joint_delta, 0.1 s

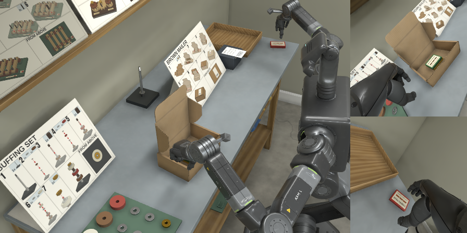R joints 123 102 -93 62 55 -77 31, 246 -850 107, 0 1 -100, 28 -96 -1, 75, tips 15 2 125, 21 91 125, 4 91 126, -13 92 122, -28 93 108. L joints 64 71 -32 112 93 -73 -4, 468 298 160, 12 -9 -99, -77 62 -15, 18, tips 15 -24 125, 15 -70 126, 6 -44 74, -10 -40 66, -22 -39 60. Torso joints 223. Base. Camera 176 1227 1177, 25 -73 -64, -96 -29 -4

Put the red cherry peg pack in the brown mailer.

R480456465389518564510501t500500500i500500500m500500500r500500500l500501500 L500500500500500500500500t500500500i500500500m500500500r500500500l500500500 B500500500
